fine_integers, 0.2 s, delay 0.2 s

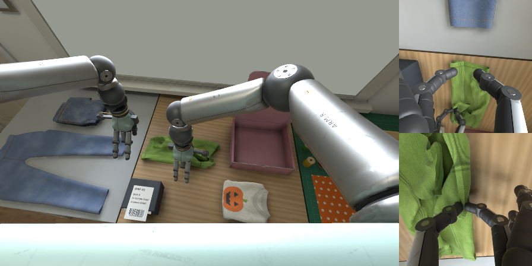R 441 60 33, 0 0 -100, -99 17 0, 0, tips 0 -12 143, 23 82 143, 0 5 143, -23 82 144. L 514 278 112, -8 2 -100, 99 -15 -8, 25, tips 0 22 145, 23 -103 129, 0 -21 146, -23 -101 130. Base. Head 0 57. Camera 126 2 749, 54 0 -84, 0 -100 0
44074,6016,3262,-20209,23999,-19,0,0,-1205,14339,2303,8224,14292,0,509,14307,-2303,8189,14352,51384,27817,11195,-23296,-20040,774,2536,0,2220,14470,2303,-10268,12908,0,-2086,14629,-2303,-10136,13037,0,0,0,-15,9987

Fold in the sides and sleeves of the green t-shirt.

43340,5459,5494,-20206,24001,-26,0,0,120,13715,2303,7730,14476,0,-1068,13554,-2303,7792,14516,51387,27793,11201,-23295,-20040,775,2580,0,2214,14466,2303,-10277,12889,0,-2032,14627,-2303,-10254,12896,6,3,-3,-19,9985
